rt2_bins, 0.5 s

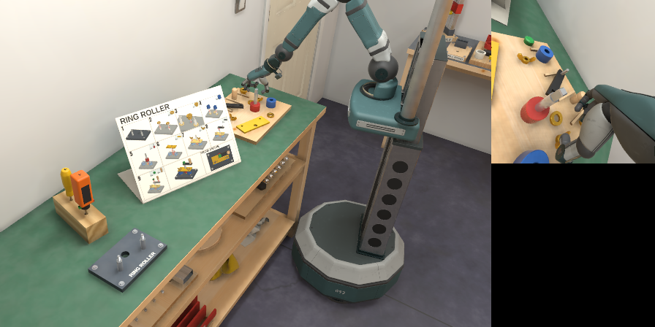R 569 -21 70, -3 -11 -99, 99 9 -4, 32, tips 17 14 110, 16 78 110, 6 43 74. Base. Camera 164 1806 1133, 18 -77 -62, -96 -27 7

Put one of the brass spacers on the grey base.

0 138 133 99 135 123 121 195 128 131 128 128 126 128 128 128 128 128 128 128
